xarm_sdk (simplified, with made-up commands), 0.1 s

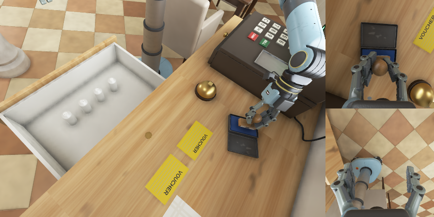R 516 -241 259, 0 0 -100, 0 -100 0, 104. L 395 754 238, 32 9 -94, 44 -90 6, 20. Camera 797 598 702, -44 -20 -88, -62 77 13
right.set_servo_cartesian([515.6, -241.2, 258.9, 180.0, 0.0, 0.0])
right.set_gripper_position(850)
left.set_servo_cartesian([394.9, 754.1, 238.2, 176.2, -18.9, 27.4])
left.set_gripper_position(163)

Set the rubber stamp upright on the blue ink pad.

right.set_servo_cartesian([515.7, -241.2, 258.8, 180.0, 0.0, 0.0])
left.set_servo_cartesian([395.2, 753.4, 226.7, 176.3, -18.9, 27.4])
left.set_gripper_position(0)
